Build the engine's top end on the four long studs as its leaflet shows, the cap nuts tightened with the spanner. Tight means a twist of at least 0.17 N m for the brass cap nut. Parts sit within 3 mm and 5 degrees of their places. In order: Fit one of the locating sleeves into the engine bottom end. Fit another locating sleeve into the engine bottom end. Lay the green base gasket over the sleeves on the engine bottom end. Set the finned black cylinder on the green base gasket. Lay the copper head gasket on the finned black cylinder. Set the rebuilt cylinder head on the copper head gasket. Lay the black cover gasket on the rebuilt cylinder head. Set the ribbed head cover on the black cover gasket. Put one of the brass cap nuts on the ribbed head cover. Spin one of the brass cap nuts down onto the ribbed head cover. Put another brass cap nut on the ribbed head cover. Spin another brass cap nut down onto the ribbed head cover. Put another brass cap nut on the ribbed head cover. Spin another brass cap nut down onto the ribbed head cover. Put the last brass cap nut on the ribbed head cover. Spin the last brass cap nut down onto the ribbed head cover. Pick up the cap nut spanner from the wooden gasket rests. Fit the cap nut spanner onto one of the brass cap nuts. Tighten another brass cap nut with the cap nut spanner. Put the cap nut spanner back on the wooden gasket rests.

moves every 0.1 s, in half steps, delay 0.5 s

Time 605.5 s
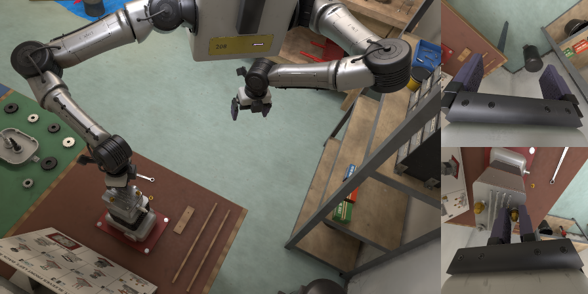C557 R449732359501600500480500598017e392671417 L545713421500600500598500521094e613627396

R500500500500390500492
R500500500500430500500
R500500500500474500500
hold
hold
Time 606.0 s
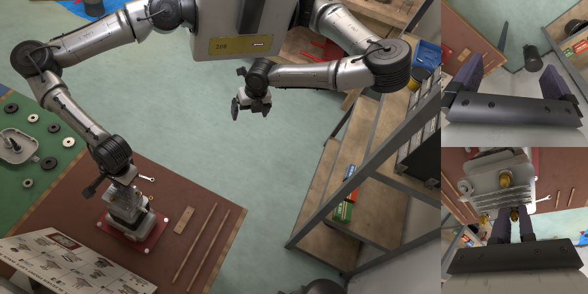C557 R449732359500600500404500527017e392670416 L545713421500600500598500521094e613627396

R500500500500500500500
hold
hold
R500500500500548500500
R500500500500598500500e501498498
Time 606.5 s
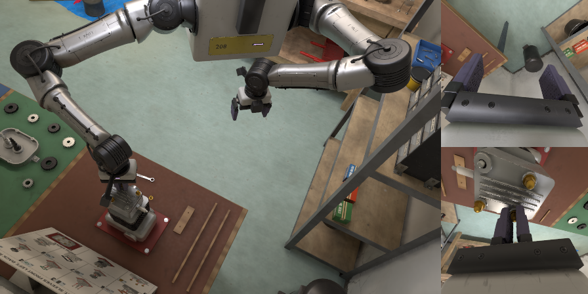C557 R449732359500600500400500496009e392670416 L545713421500600500598500521094e613627396

R500500500500618500500
R500500500500618500500
R500500500500618500500
R500500500500618500500
R500500500500618500500
R500500500500620500500
R500500500500620500500
